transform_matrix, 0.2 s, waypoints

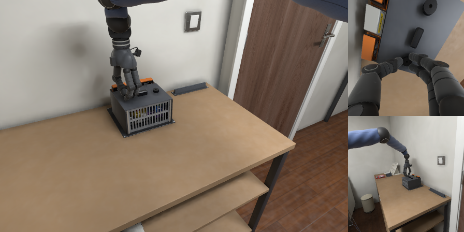R 956 11 945, -5 -1 -100, -96 -28 5, 14, tips 0 -19 176, 15 16 177, -15 18 177. Base. Camera 187 274 1388, 70 -44 -56, -51 -86 4
matrix: 0.277 -0.960 -0.046 0.956 -0.961 -0.276 -0.008 0.011 -0.005 0.046 -0.999 0.945; gripper: 0.014; thumb: 0.000 -0.019 0.176; index: 0.015 0.016 0.177; middle: -0.015 0.018 0.177
base: 0.000 0.000 0.000

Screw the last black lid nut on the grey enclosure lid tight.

matrix: -0.177 -0.983 -0.054 0.955 -0.984 0.176 0.018 0.009 -0.008 0.056 -0.998 0.944; gripper: 0.000; thumb: 0.000 -0.006 0.171; index: 0.015 0.010 0.174; middle: -0.015 0.009 0.174
